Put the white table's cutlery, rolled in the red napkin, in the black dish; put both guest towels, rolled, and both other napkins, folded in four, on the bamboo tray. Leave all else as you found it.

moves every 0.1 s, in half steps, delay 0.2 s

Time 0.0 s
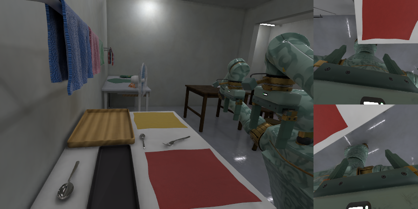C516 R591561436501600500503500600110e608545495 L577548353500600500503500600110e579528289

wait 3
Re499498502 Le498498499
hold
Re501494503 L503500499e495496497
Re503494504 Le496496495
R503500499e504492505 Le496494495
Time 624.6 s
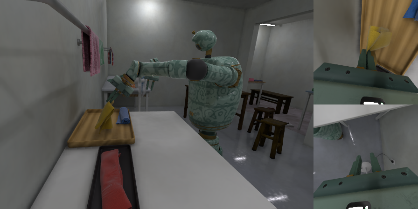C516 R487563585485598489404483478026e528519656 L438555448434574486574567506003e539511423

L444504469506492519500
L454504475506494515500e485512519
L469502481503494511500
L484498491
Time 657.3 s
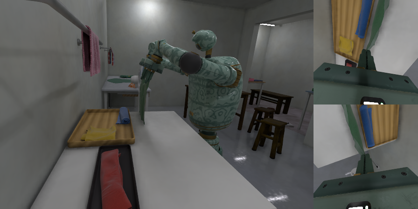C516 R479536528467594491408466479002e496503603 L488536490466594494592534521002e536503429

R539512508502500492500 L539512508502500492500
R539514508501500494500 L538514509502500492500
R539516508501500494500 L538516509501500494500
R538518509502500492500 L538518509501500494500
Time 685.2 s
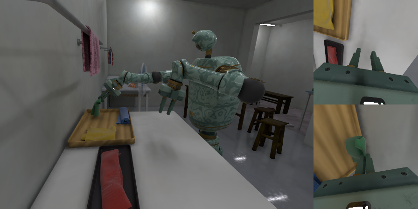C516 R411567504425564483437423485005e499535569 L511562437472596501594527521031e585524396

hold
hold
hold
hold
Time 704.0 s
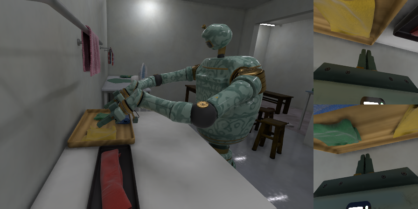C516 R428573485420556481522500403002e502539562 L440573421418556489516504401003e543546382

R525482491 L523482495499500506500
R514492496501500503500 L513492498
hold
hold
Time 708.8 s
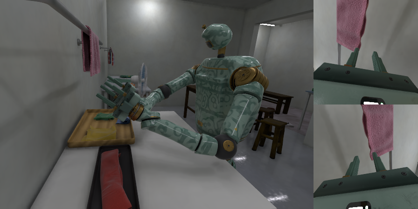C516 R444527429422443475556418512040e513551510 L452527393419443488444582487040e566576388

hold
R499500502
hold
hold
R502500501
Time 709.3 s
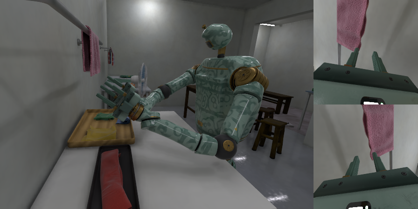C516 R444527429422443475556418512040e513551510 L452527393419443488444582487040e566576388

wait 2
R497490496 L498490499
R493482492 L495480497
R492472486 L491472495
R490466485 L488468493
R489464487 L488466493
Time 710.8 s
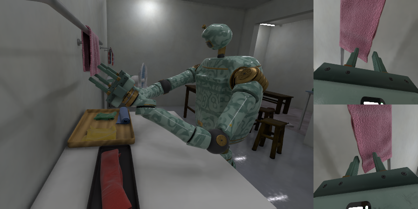C516 R438512424422443475556418512040e512541504 L446512391419443488444582487040e558571389

hold
hold
L502498501
hold
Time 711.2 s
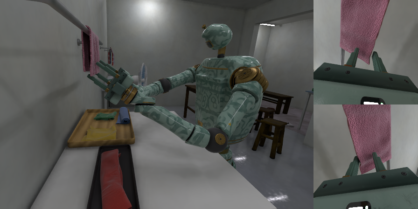C516 R437511424422443475556418512040e512540504 L446511391419443488444582487040e557571389

R502500501500500500497 L502498501500500500497
hold
L502498501500500500497
R502498501500500500497
L502498501500500500497
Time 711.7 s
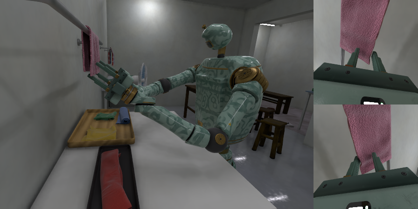C516 R438511424422443475556418512037e512540504 L446511391419443488444582488035e557571389

R502498501498500499497
L502500501500500500497
R503498499500500500497
L502498501500500500497
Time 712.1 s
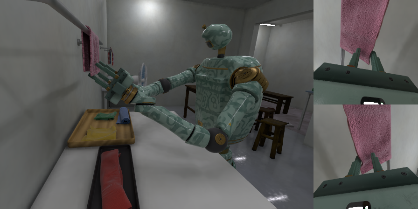C516 R438511424422443475555418513031e512540504 L446511391419443488444582488029e557571389

R500498500499500502497
L500498500499500502497
R502500501500500500497
L502500501500500500497
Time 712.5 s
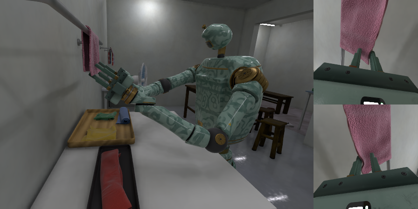C516 R437511424422443475556418513025e512540503 L446511391419443488444582488023e557571389

R502498501500500500497
L502498501500500500497
R502498501500500500497
L502498501500500500497
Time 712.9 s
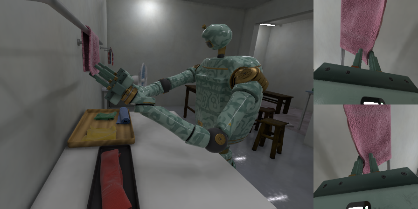C516 R438511424422443475556418513019e512540503 L446511391419443489444582487017e557571389

R500500500500500500497
L502498501500500500497
R502498501500500500497
L500500500500500500497
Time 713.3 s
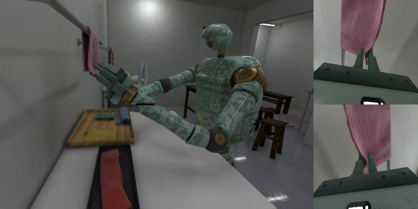C516 R437511424422443475556418513013e512540503 L446511391419443489444582487011e557571389

R502498501500500500497
L502498501500500500497
R502498501500500500497
hold
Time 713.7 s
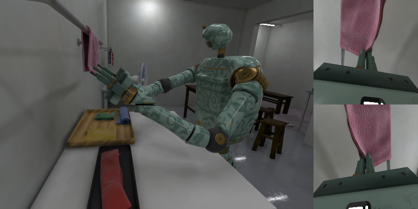C516 R438511424422443475556418513005e512540503 L446511391419443488444582487003e557571389

hold
hold
L502498501500500500507
R502500501500500500507
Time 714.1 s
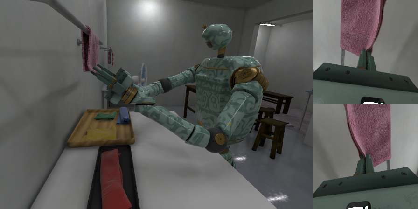C516 R438511424422443475556418513003e512540504 L446511391419443488444582487003e557571389

L502498501500500500507
R500498500500500500507
hold
hold
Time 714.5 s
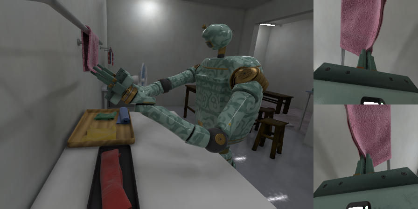C516 R438511424422443475556418513004e512540504 L446511391419443488444582487003e557571389

hold
hold
hold
R504498500
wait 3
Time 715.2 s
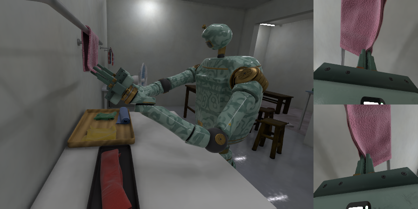C516 R438511424422443475556418513004e512540504 L446511391419443488444582487003e557571389

hold
hold
R510496503 L510498503
R522494505 L522496505
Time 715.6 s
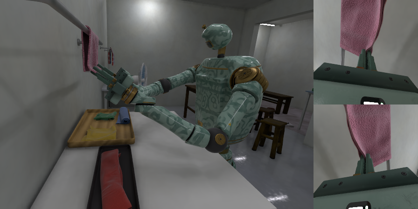C516 R438511424422443475556418513004e512540504 L446511391419443488444582487003e557571389

R535492510e490514526 L536492506
R546490511e490516531 L545488509
R549490511e492520527 L549488511500500500500
R548488512501500498500 L547488510501500498500
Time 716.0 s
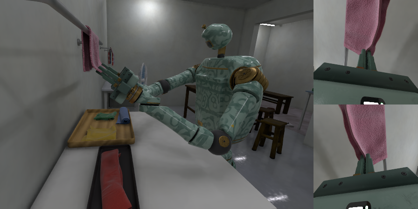C516 R445509426421443475555418513004e510543509 L453510393419443488444582487003e562572386

R548488512501500494500 L545486509501500494500
R545486513500500491500 L544486511501500489500
R546486511502502488500 L544486511502500488500
R544486511503502486500 L544486508503500486500
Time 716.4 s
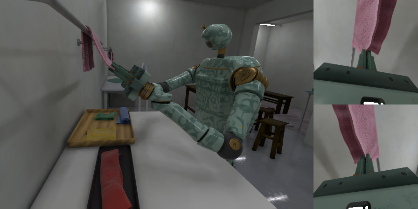C516 R455507429419447474551415512004e509548514 L463507395416447488448585488003e569571378

R544486511504500484500 L543486510504500484500
R544486511504500484500 L544486511504500484500
R543488512502500483500e508510493 L543488510505500482500
R542490511502500483500 L541490509503500481500
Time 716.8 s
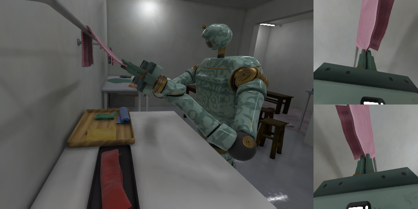C516 R464504431413458473541409509004e511552515 L472505397411457487458590490003e574565370

R538494509503502481500 L538492509504500480500
R535498510504502480500 L536496508505500478500
R537498511504500477500 L536498508505500478500
R535498510504500477500 L534498509505500478500
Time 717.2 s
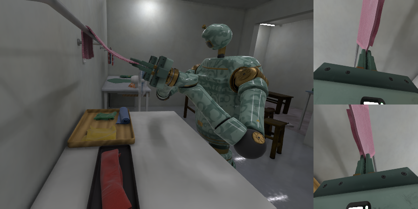C516 R473503433408472472528404506004e514555511 L481503399405472485473596494003e576560365

R527498508503502481500 L527498508505500482500
R520500504502502488500 L520500504502500488500
R512500502501500494500 L511500501501500494500
hold
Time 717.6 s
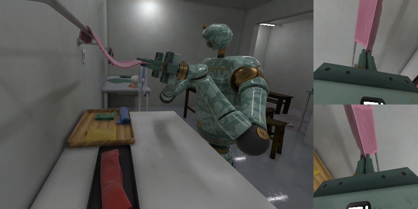C516 R479503435405485471514401503004e520558506 L487503401402485485485599496003e575556363

hold
hold
L502498501
hold
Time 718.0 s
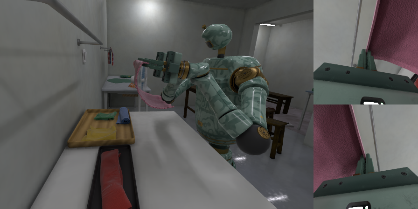C516 R480503435405486471513401503004e520558505 L487503401402486485486599497003e575556363

hold
hold
hold
B498500500
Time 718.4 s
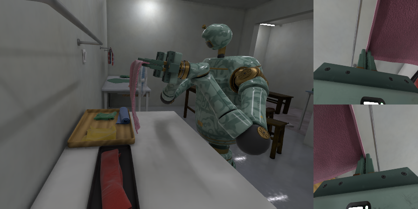C516 R480503435405486471514401503004e520558505 L487503401402486485486599497003e575556363

B488502500
B475505500
L511494501500500500500 B467507500
B470506500
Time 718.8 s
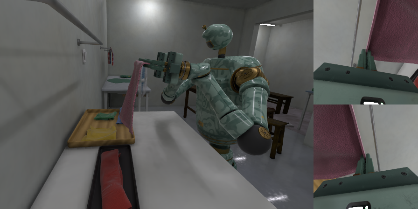C516 R484504435405486471513401503004e525558506 L491504401402486485486599497003e580556363

B484503500
hold
hold
R497500501
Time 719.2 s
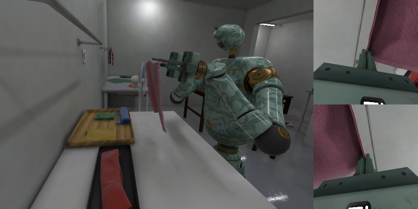C516 R494503436405486471514401503004e534558506 L501503401402486485487599497003e589556363

hold
hold
hold
hold
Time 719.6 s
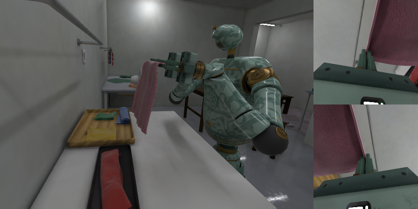C516 R493503436405486471514401503004e533558506 L501503401402486485486599497003e588556363

hold
hold
hold
hold
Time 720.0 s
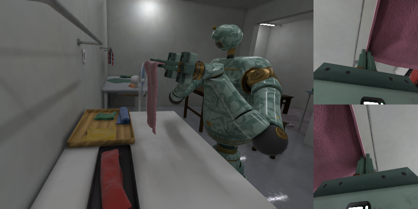C516 R493503436405486471514401503004e533558506 L501503401402486485486599497003e588556363

hold
hold
hold
hold
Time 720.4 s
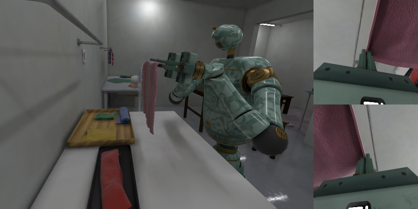C516 R493503436405486471514401503004e533558506 L501503401402486485487599497003e588556363

hold
hold
hold
hold
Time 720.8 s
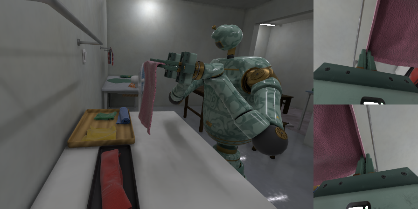C516 R493503436405486471514401503004e533558506 L501503401402486485487599497003e588556363

hold
hold
hold
hold
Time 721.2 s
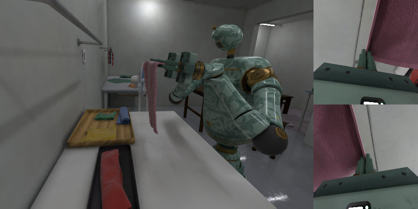C516 R493503436405486471514401503004e533558506 L501503401402486485487599497003e588556363

hold
hold
hold
hold
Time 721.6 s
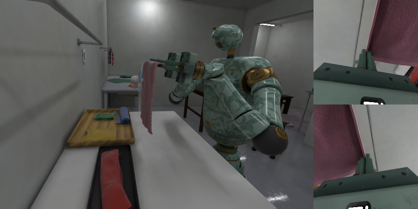C516 R493503436405486471514401503004e533558506 L501503401402486485487599497003e588556363

hold
hold
hold
hold
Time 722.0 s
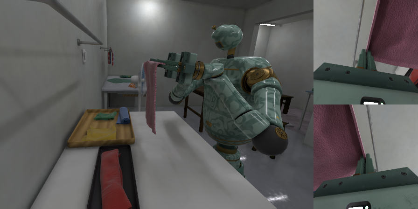C516 R493503436405486471514401503004e533558506 L501503401402486485487599497003e588556363

hold
hold
hold
hold
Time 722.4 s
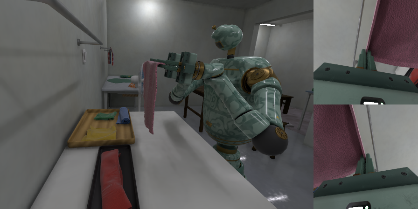C516 R493503436405486471514401503004e533558506 L501503401402486485487599497003e588556363

hold
hold
hold
hold
